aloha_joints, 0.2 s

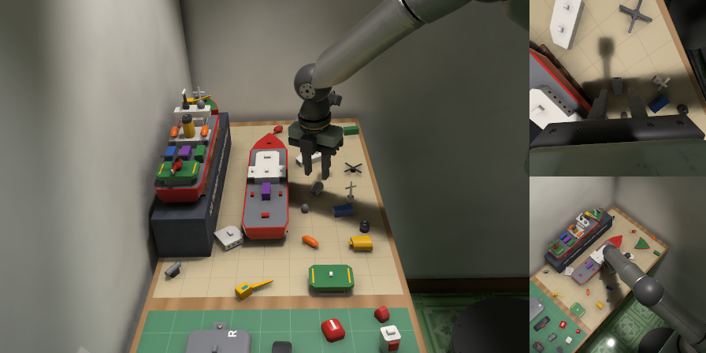R joints -17 50 -30 91 25 48 98, 603 -53 60, -4 -7 -100, -87 49 0, 33. Torso joints 514. Camera 660 850 649, 6 -83 -55, -100 -3 -6
[-0.293, 0.880, -0.528, 1.585, 0.439, 0.840, 1.702, 0.30, 0.514]

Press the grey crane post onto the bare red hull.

[-0.285, 0.897, -0.520, 1.580, 0.447, 0.828, 1.697, 0.30, 0.514]
